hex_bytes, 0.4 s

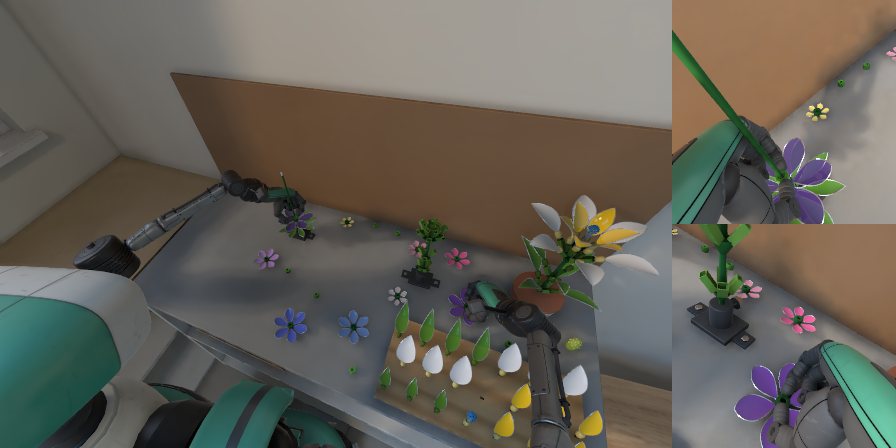R 262 757 329, -30 95 7, 20 -1 98, 3, tips 18 33 106, 18 59 108, 6 44 69, -10 40 61, -21 39 55. L -189 685 606, 23 95 -22, -69 0 -73, 3, tips 18 -33 107, 19 -58 108, 6 -45 65, -10 -42 58, -22 -41 53. Base. Camera 761, -7 76 64, 100 10 0

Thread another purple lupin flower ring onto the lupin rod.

800800800800800800FFF7FA7E381280081180A8018017DB8038097DA7F78077F37F0802825800800800FFF800800800800800800800800800800800800800800800800800800
